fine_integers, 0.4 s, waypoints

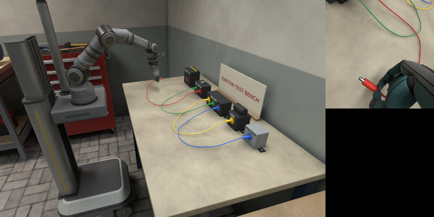R 526 113 63, 14 49 -86, -8 -86 -51, 0, tips 14 30 90, 16 44 92, 6 38 53. Base. Camera 244 -1143 535, 21 85 -47, 97 -26 -3
52620,11258,6260,-26070,1570,-1486,0,1412,3022,9032,1576,4419,9186,568,3786,5265,0,0,0

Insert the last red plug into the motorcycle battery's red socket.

52583,11243,6276,-26074,1554,-1492,0,1566,3582,8769,1685,3886,8846,568,3790,5258,4593,2,-1
